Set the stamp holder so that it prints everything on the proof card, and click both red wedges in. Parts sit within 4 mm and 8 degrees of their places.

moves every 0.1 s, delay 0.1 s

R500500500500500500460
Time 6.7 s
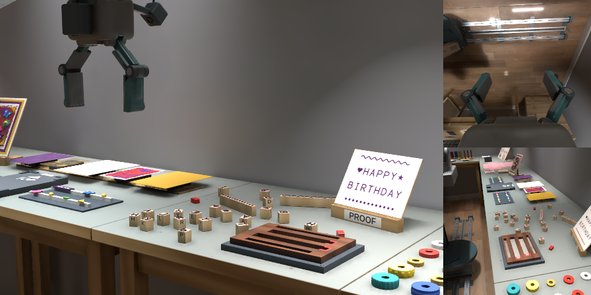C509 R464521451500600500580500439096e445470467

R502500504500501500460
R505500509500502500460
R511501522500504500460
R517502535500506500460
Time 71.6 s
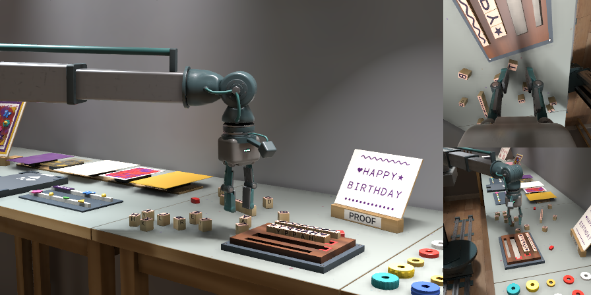C509 R505580571501600500419500441033e483522572

R460504528500508501500
R473507519500505501500
R487508510501503500500
R495508503
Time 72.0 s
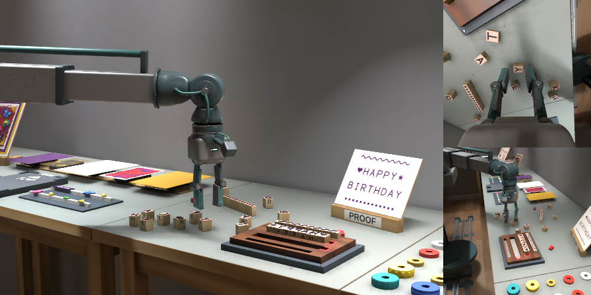C509 R491581581500600499414500449033e467523582

R499506500
hold
R501502500
hold
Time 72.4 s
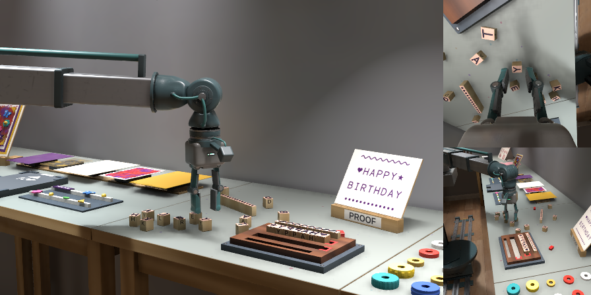C509 R491583581500600500413500450033e466525582

hold
hold
R500505500500499500500
R500511500499498500500
R500515500
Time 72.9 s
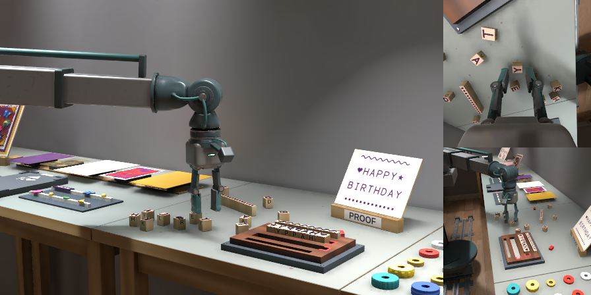C509 R491584581500600500413500450033e466525582

R500516500500499500500
R500512500
R500508500
hold
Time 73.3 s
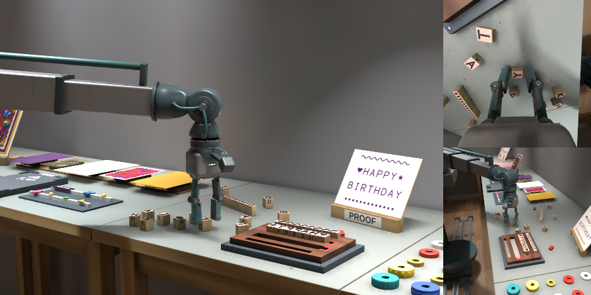C509 R491589581500600500414500449033e466530583

hold
R500500500500500500481
hold
hold
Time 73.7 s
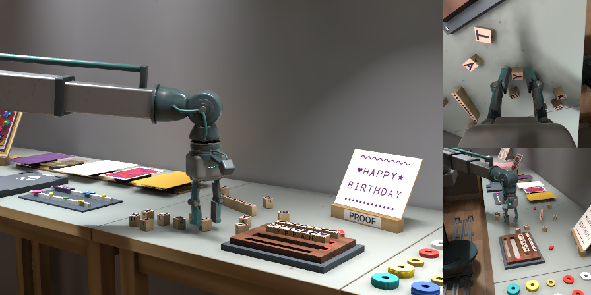C509 R491590581500600500414500448033e466531583

hold
hold
hold
R500499500
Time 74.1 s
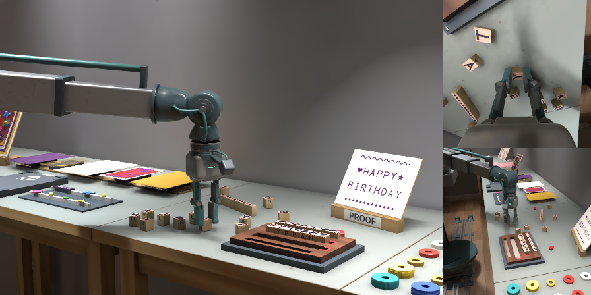C509 R491590581500600500414500448021e466531583

R500493500500500500490
R500485500
R501476499
R503471497500499500500
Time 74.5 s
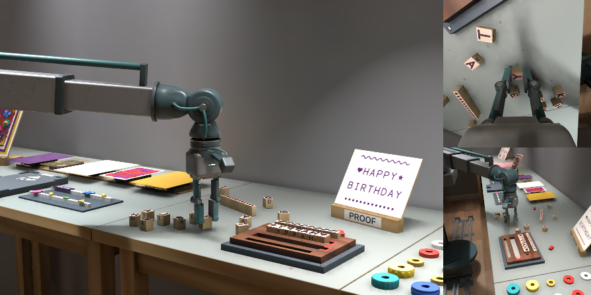C509 R491588581500600500414500448021e466529583

R509473490500496500500
R517478482500493500500
R527487471500489500500
R535495463500486500500
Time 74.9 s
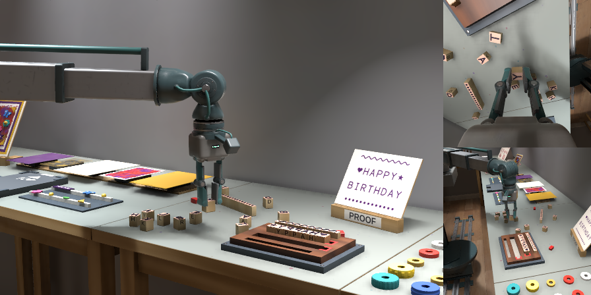C509 R494578578500600500416500445021e469521580

R541499457500484500500
R543500454499484500500
R540501457499484500500
R535502462499486500500
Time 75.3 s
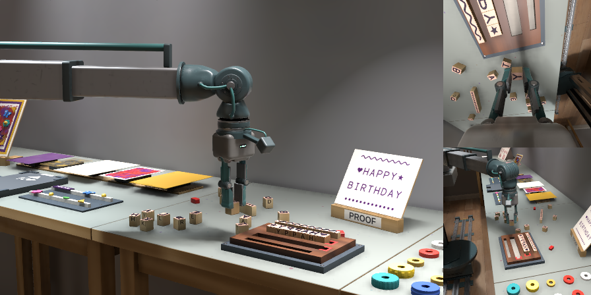C509 R507577564500600500428500431021e482520567

R526506472500490500500
R517509481500493500500
R509512491
R503511497
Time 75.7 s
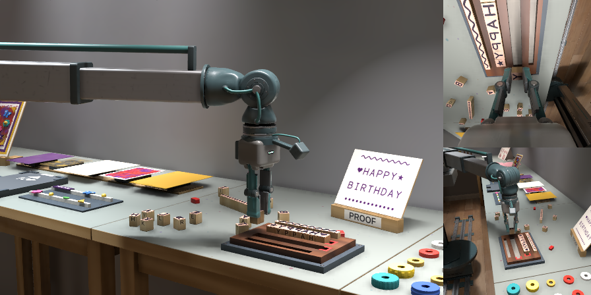C509 R518579553500600500438500421021e493521557

R501509499
R500505500
R500503500
hold
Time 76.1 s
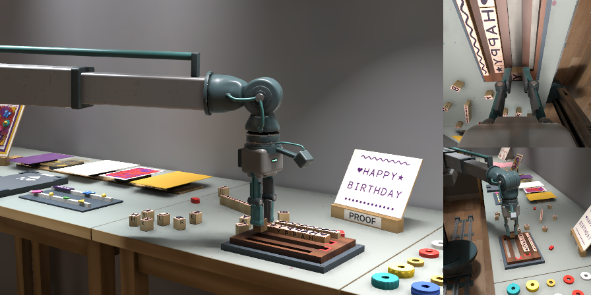C509 R519582552500600500439500420021e494524557

hold
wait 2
R499501501
R498503501
R498505501
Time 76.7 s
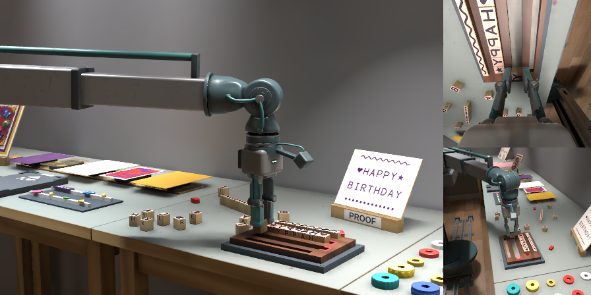C509 R518582552500600500439500421021e494524557

R499507501
R500507500
R500507500
R500507500
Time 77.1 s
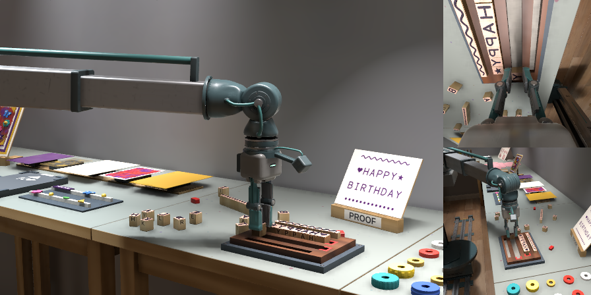C509 R518584552500600500439500421021e494526557

R500507500500500500510
R500505500500500500505
hold
hold
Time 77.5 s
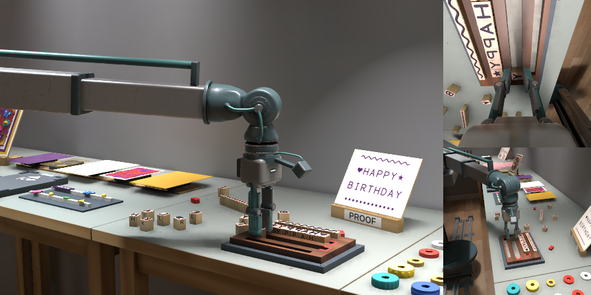C509 R518587552500600500439500421028e494528557

hold
hold
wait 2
R500493500
R500486501
